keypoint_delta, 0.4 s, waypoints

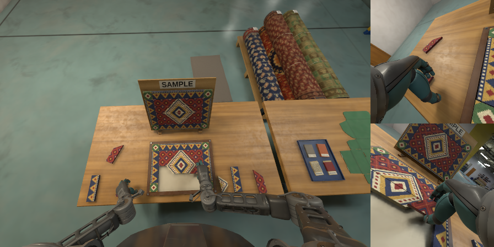R 88 837 14, -2 98 20, -4 -20 98, 45, tips 16 17 124, 24 76 126, 6 76 126, -10 43 56. L -321 826 -84, 5 100 -3, 80 -5 -60, 55, tips 15 -11 124, 23 -82 125, 6 -82 125, -10 -40 66. Base. Head 0 69. Camera 1688, 0 93 36, 100 0 0

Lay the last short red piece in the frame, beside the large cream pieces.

R500500500500497515501503486t501516497i499492499m500493499r500500500 L424509469509504537472497476t500500500i500500500m500500500r500500500 B500500500
